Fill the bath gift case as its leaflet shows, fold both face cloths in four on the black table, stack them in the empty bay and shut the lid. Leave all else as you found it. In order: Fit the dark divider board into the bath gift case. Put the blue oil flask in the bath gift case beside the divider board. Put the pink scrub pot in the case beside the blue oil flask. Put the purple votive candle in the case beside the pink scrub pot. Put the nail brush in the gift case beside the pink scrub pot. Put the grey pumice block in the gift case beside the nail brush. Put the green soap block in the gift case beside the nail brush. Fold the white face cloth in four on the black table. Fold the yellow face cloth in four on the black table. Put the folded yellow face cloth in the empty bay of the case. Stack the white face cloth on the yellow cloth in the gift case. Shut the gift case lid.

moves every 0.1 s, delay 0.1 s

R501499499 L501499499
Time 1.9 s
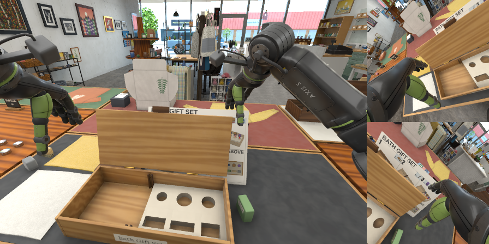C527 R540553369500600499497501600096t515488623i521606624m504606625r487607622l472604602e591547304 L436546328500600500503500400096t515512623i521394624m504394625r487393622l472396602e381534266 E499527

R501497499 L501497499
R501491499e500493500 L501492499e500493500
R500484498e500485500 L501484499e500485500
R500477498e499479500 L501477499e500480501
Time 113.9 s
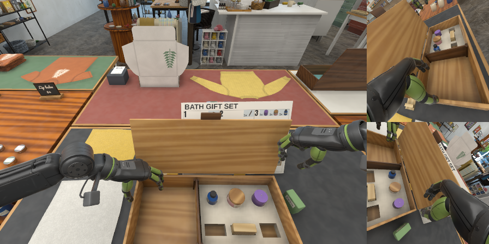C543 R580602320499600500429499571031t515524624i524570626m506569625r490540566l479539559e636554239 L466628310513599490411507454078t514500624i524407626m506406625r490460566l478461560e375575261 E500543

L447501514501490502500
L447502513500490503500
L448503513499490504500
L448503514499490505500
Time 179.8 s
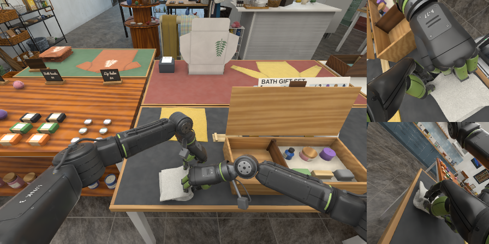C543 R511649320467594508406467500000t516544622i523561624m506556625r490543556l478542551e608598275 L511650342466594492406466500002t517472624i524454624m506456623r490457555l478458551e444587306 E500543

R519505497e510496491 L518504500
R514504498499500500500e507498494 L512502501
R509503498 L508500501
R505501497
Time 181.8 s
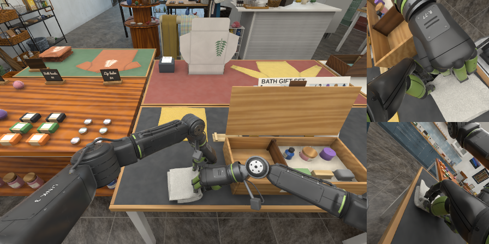C543 R517650321466594507406466500000t516544623i523561624m504556625r490543556l478542551e611597272 L517651342466594492406466500002t517472624i524454624m506455623r490457556l478458551e450587306 E500543

Rt499470502i501518501m502522500r500498505l500498505 Lt498515501i500470501m501468502r500501506l500502504
Rt499467501i501517500m502523500r500499504l500499503 Lt498520501i499472499m500472500l500501503
Rt500483500i500508500m501511500l500500502 Lt499513500i498485498m500487499r500500502l500500502
Rt500495500i500502500r500500502 Lt500504500i499495499m500496500r500500502
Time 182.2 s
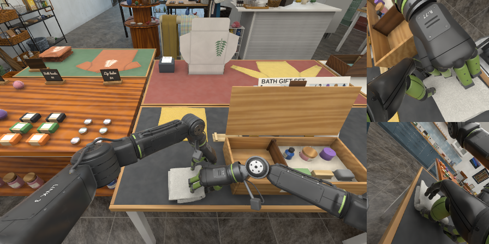C543 R517650320466594507406466500050t515515624i524579625m506579625r490541562l478539557e611597272 L517651342466594492406466500048t515485624i524422626m506421625r490459563l478460556e450587306 E500543

Rt500501500r500500502 Lr500500502l500500502
Rt500502500i500499500m500499500r500500502l500500501 Lt500499500i500502500m500501500r500500502
Rr500500502 Lt500499500l500500502
R500498498l501500501 L499497499r500501501l501500501
R501497497r500499501 L499494500501500500500
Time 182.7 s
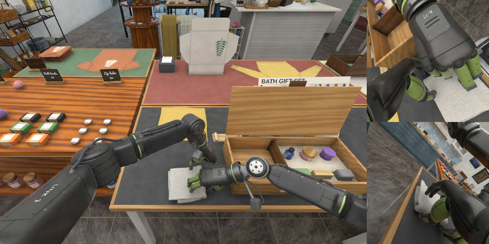C543 R517650320466594507406466500051t515514624i524580625m507580625r490541565l478539559e612596272 L517651342466594492406466500051t515486624i523421625m506420625r490459566l478460559e450587306 E500543

R501492497r500499501 L499488501l501501501
R500485498 L499481500
R500477499500500497500 L493475499500500498500
R501471499500500493500 L482472499500500494500
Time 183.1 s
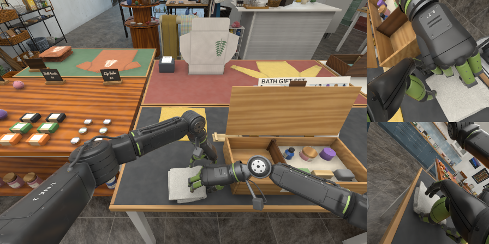C543 R518646320466594507406466500051t515514624i524580625m507580625r490540566l479539559e613593273 L517645343466594493406466499050t515486624i523421625m506420625r490460566l479461560e447584307 E500543

R502470505500503492500 L472473503501498490500
R503474515501507492500 L468477509503494489500
R503483525502511494500 L472485515505490490500
R503494531502514498500 L479494521506487492500
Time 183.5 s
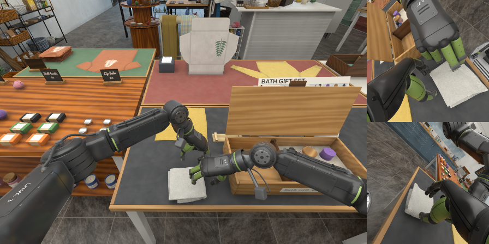C543 R520635325478597510403477507051t515514624i524580625m507580625r490540566l479539559e615587278 L507635346480598495402480493050t515486624i523421625m506420625r490460566l479461560e430584305 E500543

R502501534502516501500 L484500524507485494500
R502502535503516502500 L485503525507485495500
R501501534503516502500e492503508 L484502525508485495500e486502495
R501502534503516502500e491503508 L483502524508484495500
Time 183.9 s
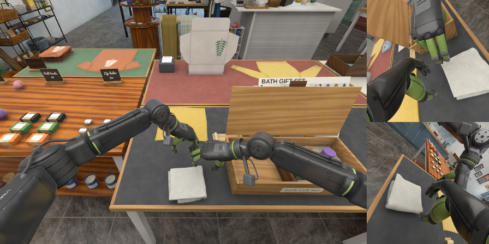C543 R521635342481596518408476531051t515514624i524580625m507580625r490540566l479539559e612588280 L499635358491599503406492467050t515486624i523421625m506420625r490460566l479461560e423586302 E500543

R500502535504517502500 L484502524508484494500
R500501535504517502500 L485502524508485494500
R501502535503516501500 L484503525508484495500
R501502534503516501500 L485502525508484495500
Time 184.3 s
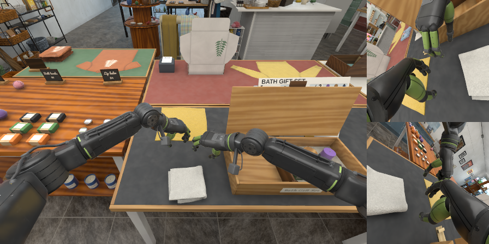C543 R522636356483595526418472549051t515514624i524580625m507580625r490540566l479540559e606592283 L493637368496599512415503448050t515486624i523421625m506420625r490460566l479461560e419588299 E500543

R501502534503516502500 L485502524508485495500
R501502535504516502500 L485502524508485495500
R501502535504517501500 L485502524508484494500
R501503534503517501500 L486502524508484494500
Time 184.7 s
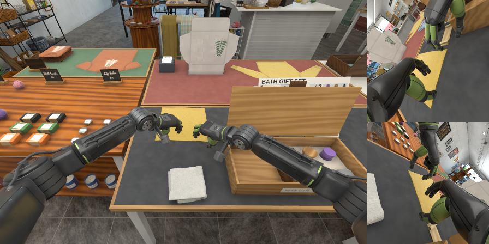C543 R523638372488593533433468566051t515514624i524580625m507580625r490540566l479540559e597598286 L487638380500597523430516430050t515486624i523421625m506420625r490460566l479461560e418592297 E500543

R501502535503516501500 L485503524508484495500
R501502535503516501500 L486503524508485495500
R501502534503516501500 L487502523508485495500
R501502532503515501500 L487502522508485495500
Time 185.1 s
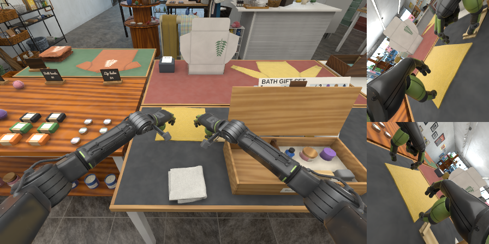C543 R524639390496592539454463581051t515514624i524580625m507580625r490540566l479540559e583603290 L480639393501594535453532418050t515486624i523421625m506420625r490460566l479461560e422597295 E500543

R501501525503512501500 L489502518507488496500
R500501516502509501500 L493501512505492498500
R500500508502505500500 L497500506503495499500
L499498502
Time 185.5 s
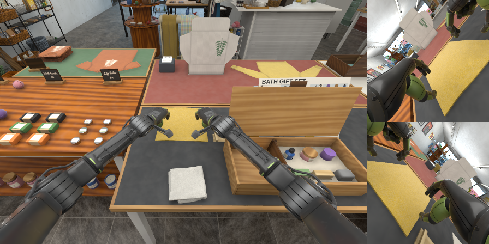C543 R524640398499591541465461585051t515514624i524580625m507580625r490540566l479540559e574604293 L477640399500591542465539415050t515486624i523421625m506420625r490460566l479461560e427601294 E500543

hold
hold
hold
R499503499 L500503500
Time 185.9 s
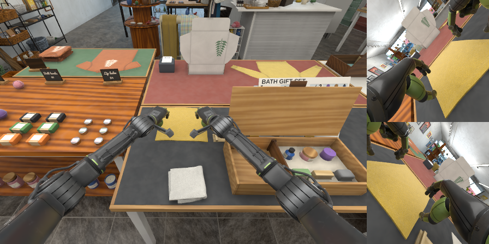C543 R524640398500591542465460585051t515514624i524580625m507580625r490540566l479540559e574604293 L476640399500591542466540415050t515486624i523421625m506420625r490460566l479461560e427601294 E500543

R499507499 L499507500
R499514499 L498514501
R498518499 L498518502
R498518498 L499518501
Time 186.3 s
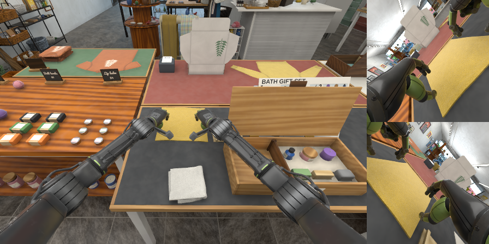C543 R523646398500591542465460585051t515514624i524580625m507580625r490540566l479540559e571606292 L476646401500591542466540415050t515486624i523421625m506420625r490460566l479461560e430602294 E500543

R500514499 L500515500
R500510499 L500510499
R500505498 L501505498
R500501498 L500501498
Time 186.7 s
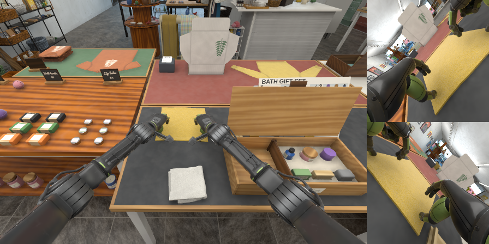C543 R523651398500591542465460585051t515514624i524580625m507580625r490540566l479540559e570607291 L476651401500591542466540415050t515486624i523421625m506420625r490460566l479461560e432603293 E500543

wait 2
R500499499
hold
R500499499 L500499500
R500500500 L500500500
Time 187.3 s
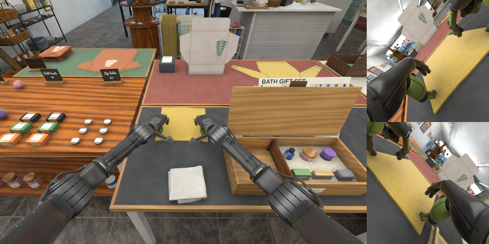C543 R523652398500591542465460585051t515514624i524580625m507580625r490540566l479540559e569607292 L476652401500591542466540415050t515486624i523421625m506420625r490460566l479461560e432603294 E500543

L501501499
R500500499 L500501499
R500500499 L500501500
R501501500
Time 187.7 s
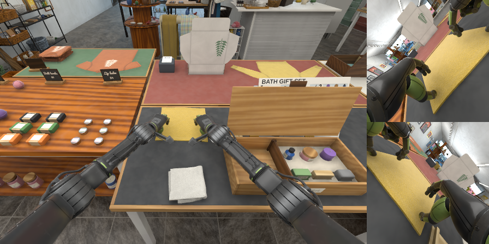C543 R523652399500591542465460585051t515514624i524580625m507580625r490540566l479540559e569607292 L476652401500591542466540415050t515486624i523421625m506420625r490460566l479461560e433603294 E500543

R500501500
R500501500 L500501499
hold
hold
hold
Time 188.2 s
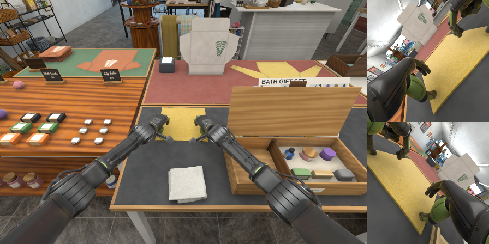C543 R523653399500591542465460585051t515514624i524580625m507580625r490540566l479540559e568606293 L476652402500591542466540415050t515486624i523421625m506420625r490460566l479461560e433603295 E500543

hold
Lt501499500
R500501500
hold
R500500499
L500501500
hold
Rt500500501 L500501499
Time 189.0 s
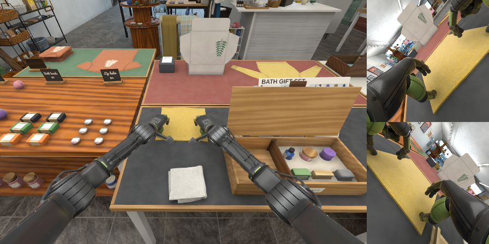C543 R523653399500591542465461585051t515514624i524580625m507580625r490540566l479540559e568606293 L476652402500591542466540415050t515486624i523421625m506420625r490460566l479461560e433603295 E500543

hold
hold
R501500497 L500501496
R501501493 L500501492t500500501
R501501487 L500501486
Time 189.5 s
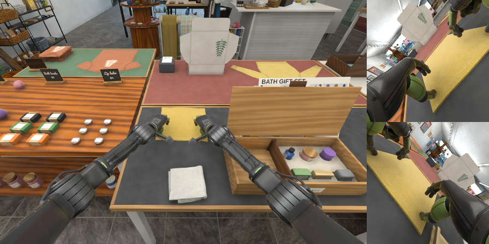C543 R523653398500591542465460585048t514517625i524580625m507580625r490540566l479540559e569607291 L476653400500591542466540415047t514483624i523421625m506420625r490460566l479461560e432604293 E500543

R501500482t501498500 L500500480t501503501
R500500478t502496500 L500501476t501504500
R500500476t502495500 L500501475t501506500
R501500477 L500501475
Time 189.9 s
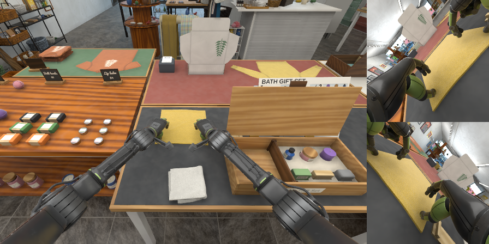C543 R523653390500590543465460585048t515517625i524580625m507580625r490540566l479540559e573612285 L476653392500590543466540415047t514482624i523421625m506420625r490460566l479461560e427609287 E500543

R500500477t502495499 L500501475t502506500
R500500477t501495499 L500502475t502506500
R500501476t501494500 L500502475t502507500
R500500477 L500502475
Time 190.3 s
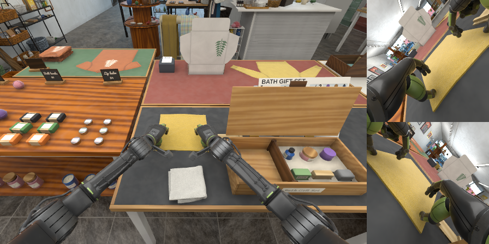C543 R523653381500590543465460585049t515515624i524580625m507580625r490540566l479540559e577617278 L476652382500590543466540415048t515483624i523421625m506420625r490460566l479461560e422614279 E500543

R501500477 L500502475
R500501478 L500502476t502507500
R500501480 L500502478t502508500e491504488
R500501485 L499502483
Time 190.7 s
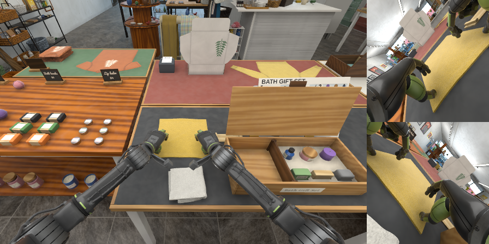C543 R523653372500590543465460585050t515515624i524580625m507580625r490540566l479540559e580620272 L476652373500590543466540415049t515485624i523421625m506420625r490460566l479461560e419616273 E500543

R500501490t501495500e505501496 L500502489t502508501
Rt501494501 L500502494
R501501497
R501501498t502494501 L500503497
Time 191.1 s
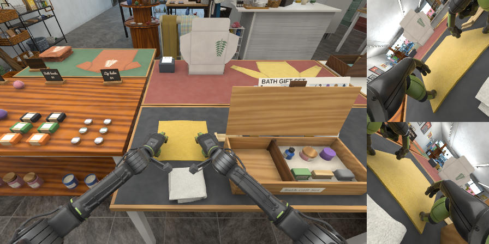C543 R523653370500590543465460585049t515515625i524580625m507580625r490540566l479540559e582620271 L476652371500590543466540415049t515485625i523421625m506420625r490460566l479461560e417617272 E500543

hold
L500502497
R501498499t502493500 L500499498t502508500
R501493499499501500500 L500494498499500500500
R501483499498501500500 L499485498497499499500
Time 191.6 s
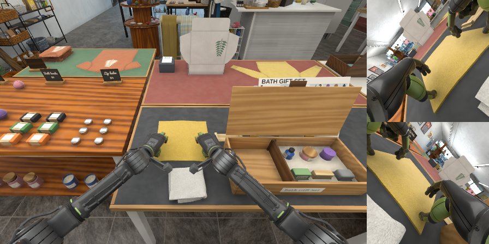C543 R523651370501591541466461586055t517510625i524580625m507580625r490540566l479540559e582620271 L476651370500591541466539414055t516491625i523421625m506420625r490460566l479461560e417616272 E500543

R500475500496501501500t500497500 L497477499495499499500
R501477500490502501500t499503500 L495478500491498499500t499496500
R501484500485503501500t498505500 L493484500486497500500t498494500
R502487501484503501500 L493487500483497499500
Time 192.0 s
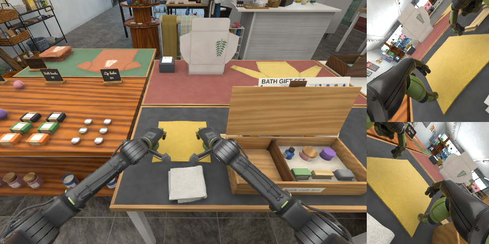C543 R524643370500596529469473591054t516511625i524580625m507580625r490540566l479540559e583615278 L474644370500596529469528409054t516489625i523421625m506420625r490460566l479461560e415611278 E500543

R502488501484503501500 L493488500483497499500
R502489500484503501500 L493489500485497499500
R501489500486503501500 L494490499486497499500
R501491500490502500500 L495492499489498500500
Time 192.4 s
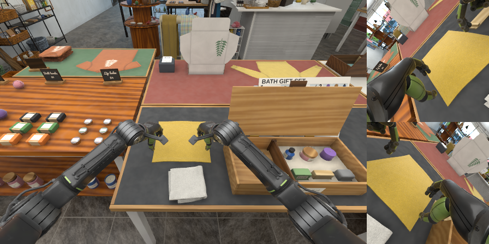C543 R524639369500600506473494596051t515514625i524580625m507580625r490540566l479540559e580610286 L471640369501600506474506404051t515487625i523421625m506420625r490460566l479461560e415605285 E500543

R501495499493501500500 L497495499493499500500
R501497499 L499497499
R500498499
hold
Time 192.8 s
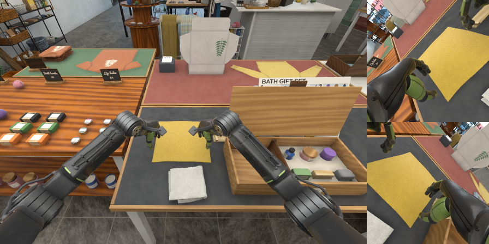C543 R525638369500600500474500597051t515514625i524580625m507580625r490540566l479540559e579608288 L470639369501600500475500403051t515487625i523421625m506420625r490460566l479461560e416604287 E500543

hold
B501500500
B508499500
B520497500
B531495499
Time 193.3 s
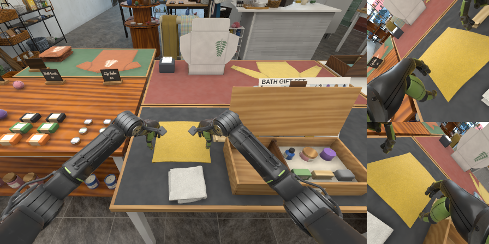C543 R525638370500600500474500597051t515514625i524580625m507580625r490540566l479540559e579608291 L470638370501600500475501403051t515487625i523421625m506420625r490460566l479461560e417604290 E500543

L501502504 B537494499
B537494499
B529496500
B516498500
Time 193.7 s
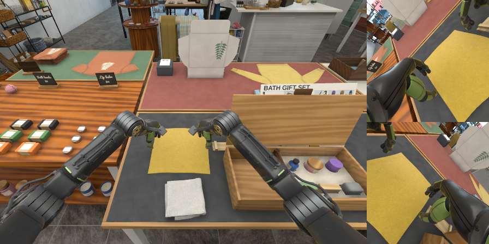C543 R524639369500600499474501597051t515514625i524580625m507580625r490540566l479540559e578608288 L470639368501600499475500403051t515487625i523421625m506420625r490460566l479461560e416603287 E500543

hold
hold
hold
hold
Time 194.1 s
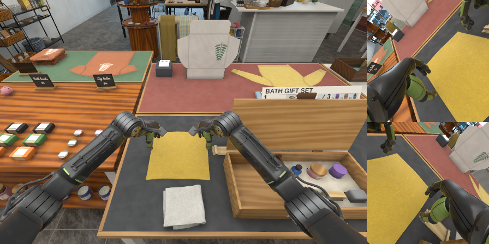C543 R525637368500600500474499597051t515514625i524580625m507580625r490540566l479540559e579608288 L470638368501600500475501403051t515487625i523421625m506420625r490460566l479461560e416604287 E500543

hold
hold
hold
hold
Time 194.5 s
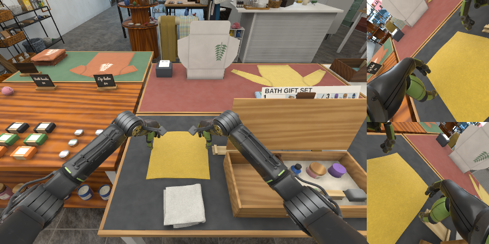C543 R524638369500600500474500597051t515514625i524580625m507580625r490540566l479540559e578608287 L470639369501600500475500403051t515487625i523421625m506420625r490460566l479461560e416603286 E500543

hold
L500500499
R500505499 L500505500
R499511498 L499510499
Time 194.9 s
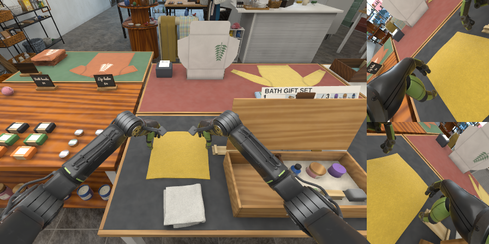C543 R525638369500600500474500597051t515514625i524580625m507580625r490540566l479540559e579608288 L470639369501600500475500403051t515487625i523421625m506420625r490460566l479461560e416604287 E500543

R499520496500501500500 L498519499
R499526496 L497526499
R499526497 L499526498
R499522498 L500521498
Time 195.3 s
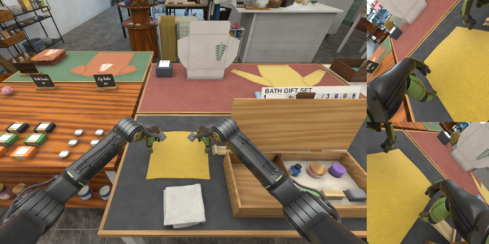C543 R524648368500600500475500597051t515514625i524580625m507580625r490540566l479540559e577612285 L469648369501600500475500403051t515487625i523421625m506420625r490460566l479461560e417607284 E500543

R500515499 L500514499
R501508499 L500508499
R501502499
hold
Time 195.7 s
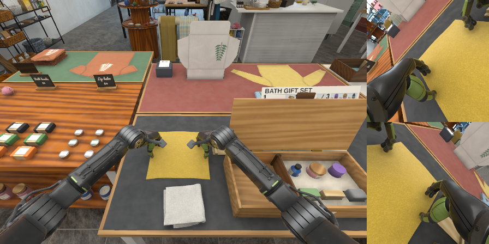C543 R524654367500600500475500597051t515514625i524580625m507580625r490540566l479540559e577613283 L469654369501600500475500403051t515487625i523421625m506420625r490460566l479461560e418608283 E500543

R500499499
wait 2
R500500499 L500500499
R500501499 L500502499
R500502499 L501502499
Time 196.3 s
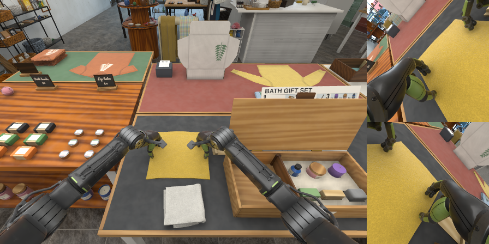C543 R524655368500600500475500597051t515514625i524580625m507580625r490540566l479540559e577613283 L469655369501600500475500403051t515487625i523421625m506420625r490460566l479461560e418608283 E500543

R500502499 L501502499
R500502499 L500502499
R500503499 L500502499t501499500
R501503499 L500503499
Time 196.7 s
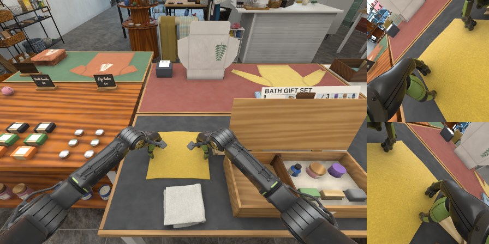C543 R524656368500600500475500597051t515514625i524580625m507579625r490540566l479540559e576613283 L469655369501600500475500403051t515487625i523421625m506421625r490460566l479461560e418609283 E500543

R501503499 Lt501498500i501499501
Rt501501500m500500501 Lm500500501
hold
Rm499500501
hold
Rt501506500i500495501m500495500 Lt500494500i500506500m500505500
Rt500505500i500495500
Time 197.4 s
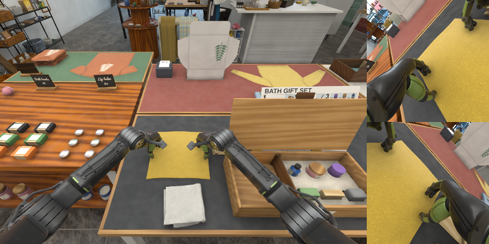C543 R524656368500600500475500597051t515513624i524579625m506579626r490540566l479540559e576613284 L469655369501600500475500403051t515487625i524421626m506421626r490460566l479461560e418609284 E500543

Ri500495500m500494500 Lm500506500
Rt500505500i500494500m500494500 Li500507500m500506500
Ri500495500m500494500 Lt500495500i500507500m500506500
Ri500495500m500494500 Lt500494500i500507500m500506500
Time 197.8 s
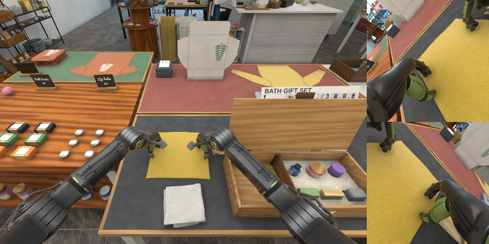C543 R524656368500600500475500597045t515514625i524574626m506574626r490540566l479540559e576613284 L469655369501600500474501403043t514485625i524427626m507426626r490460566l479461560e418609284 E500543

Rt500501500i500494500m500494500 Li500508499m500506499
Ri500494500m500494500 Lt501493499i500508499m500506499
Ri500494500m500493500 L500503498500500501500i500508499m500506499
Ri500493499m500493499 Lt501498500i500506500m500505500
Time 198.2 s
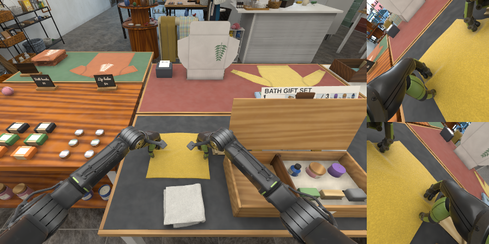C543 R524656368500600500475500597040t514514625i524568626m507568626r490540566l479540559e576613284 L469655369501600500474500403033t514482625i524435626m507433625r490460566l479461560e418609284 E500543

R501503498i500493499m500493499 Li499506500m500505500
Ri500493499m500493499 L499503499i499506500m500505500
Rm499494500 Li499508499m500505500
Ri499496501m499494500 Li500508499m500505500
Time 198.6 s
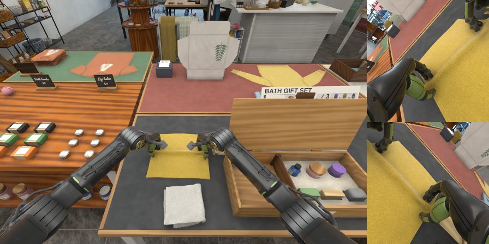C543 R524656368500600500475500597033t514513625i524560625m507561626r490540566l479540559e576613284 L469655370500600501474501403028t514482625i524439626m507438625r490460566l479461560e418609284 E500543

Ri499496501m499494500 Li500508499m499505500
Ri500495500m500493499 Li500508499m499506500
Ri500493500m500498499 Li499508499m500506500
R502504498i500493500 Li499508498m500506499
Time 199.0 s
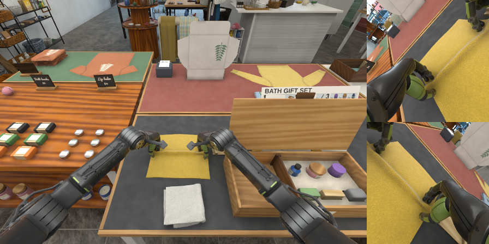C543 R523655368499600500475499597028t514513625i524556626m506557626r490540566l479540559e576613284 L469655370500600501474501403022t515482625i525446626m506444626r490460566l479461560e418609284 E500543

Ri500493499 Lm500506499
Rt501512499i499494498m500495499 Lm500506500
Rt502527495i497489495m499488495r500500498l500500498 L499504498m500505500
Rt504540488i495484492m498482491r500500497 Lt501489499i499501500m499503499
